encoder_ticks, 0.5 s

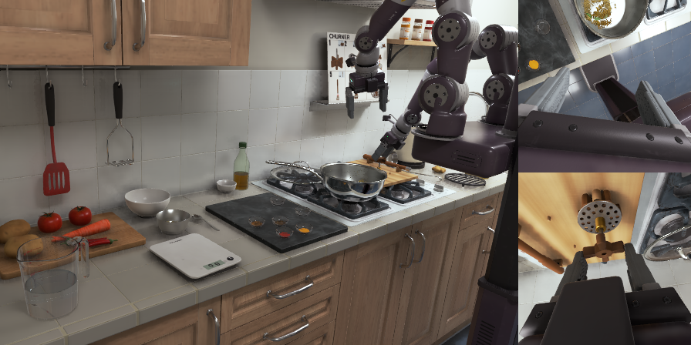R joints 11 22 75 59 135 10 34, 524 -248 146, 52 3 -85, -4 100 0, 56. L joints 10 -1 5 137 30 41 118, 318 159 393, 9 -32 -94, -49 -84 23, 94. Torso joints 973. Base. Camera -563 1348 603, 72 -63 -29, -64 -77 6
2169,2297,2905,2721,3582,2161,2430,56,2160,2036,2106,3609,2395,2509,3386,94,973,0,0,2048

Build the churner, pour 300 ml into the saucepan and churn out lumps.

2169,2340,2947,2640,3609,2166,2402,46,2160,2035,2106,3610,2395,2509,3386,94,973,0,0,2048
